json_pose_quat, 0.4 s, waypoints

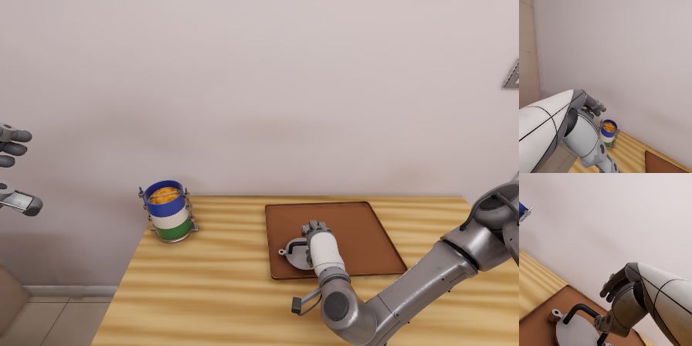R 554 -163 91, 68 0 -73, 73 -1 68, 34, tips 14 26 134, 25 76 135, 7 75 135, -11 76 131. L 358 226 502, 49 -56 -67, -78 -63 -4, 104, tips 9 10 133, 25 -112 135, 7 -113 135, -11 -113 131. Camera 141 -4 643, 80 -5 -60, -6 -100 0
{"right": {"position": [0.554, -0.163, 0.091], "rotation": [0.257, 0.662, 0.655, 0.258], "gripper": 0.034, "thumb": [0.014, 0.026, 0.134], "index": [0.025, 0.076, 0.135], "middle": [0.007, 0.075, 0.135], "ring": [-0.011, 0.076, 0.131]}, "left": {"position": [0.358, 0.226, 0.502], "rotation": [0.158, 0.820, -0.403, 0.376], "gripper": 0.104, "thumb": [0.009, 0.010, 0.133], "index": [0.025, -0.112, 0.135], "middle": [0.007, -0.113, 0.135], "ring": [-0.011, -0.113, 0.131]}}

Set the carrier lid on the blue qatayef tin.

{"right": {"position": [0.576, -0.162, 0.061], "rotation": [0.261, 0.661, 0.654, 0.258], "middle": [0.007, 0.076, 0.135]}, "left": {"rotation": [0.157, 0.819, -0.403, 0.376]}}
